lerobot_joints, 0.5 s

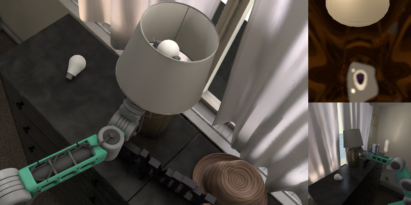R joints 59 23 4 72 -27 -63 160, 475 -530 396, 44 -36 82, 75 64 -13, 58. Torso joints 516. Camera -161 -346 1271, 48 -15 -87, -2 -99 16
{"j1.pos": 59.4, "j2.pos": 22.9, "j3.pos": 4.0, "j4.pos": 72.0, "j5.pos": -26.6, "j6.pos": -63.4, "j7.pos": 160.1, "grip.pos": 53, "t1.pos": 515.9}

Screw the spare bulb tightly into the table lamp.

{"j1.pos": 51.4, "j2.pos": 20.4, "j3.pos": 3.6, "j4.pos": 75.7, "j5.pos": 1.1, "j6.pos": -65.2, "j7.pos": 167.5, "grip.pos": 60, "t1.pos": 515.9}
